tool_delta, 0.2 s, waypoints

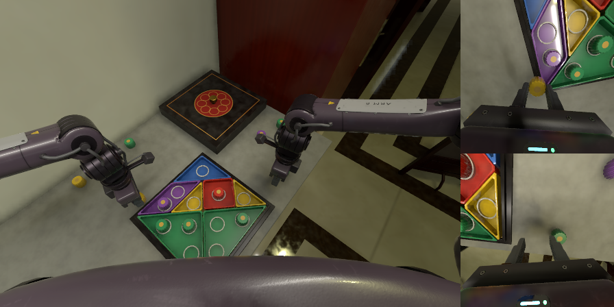R 161 631 322, 0 100 0, 46 0 89, 50. L -283 609 237, 0 100 0, 52 0 -85, 35. Base. Camera 1499, 0 84 55, 100 0 0

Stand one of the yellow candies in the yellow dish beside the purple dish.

R490541502500500500500 L553528500500500500497 B500500500
